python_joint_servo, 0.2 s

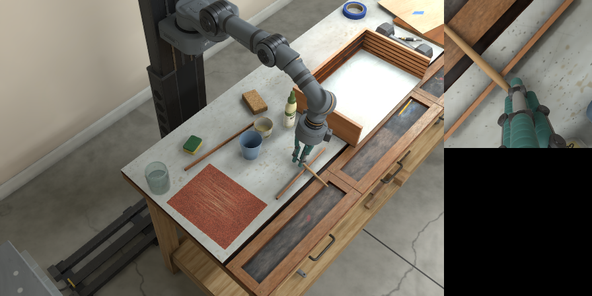R joints 7 -3 78 38 -32 80 -23, 708 -96 32, -7 -14 -99, 0 -99 14, 17. Torso joints 890. Base. Camera 1262 -990 1421, -45 42 -79, 70 71 -3
arm.servo_j([0.116, -0.047, 1.353, 0.670, -0.555, 1.396, -0.401])
arm.gripper.move(0.017)
torso.move(0.890)
base.move(0.000, 0.000, 0.000)

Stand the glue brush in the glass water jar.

arm.gripper.move(0.000)
